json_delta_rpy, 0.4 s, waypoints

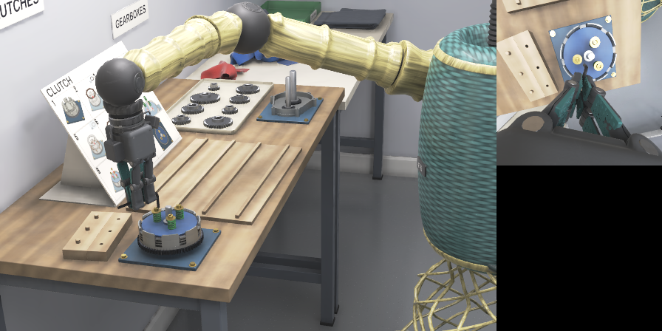R 806 195 131, -8 -3 -100, -63 78 3, 4. Base. Camera 714 1639 793, -7 -92 -39, -100 9 -3

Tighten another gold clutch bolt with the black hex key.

{"arm": {"position": {"x": 4.7, "y": -13.6, "z": -5.1}, "rotation": {"roll": 0.0, "pitch": 0.0, "yaw": -0.1}, "grip": 0.00}, "base": {"forward": -0.1, "left": 0.0, "turn_left": 0.0}}
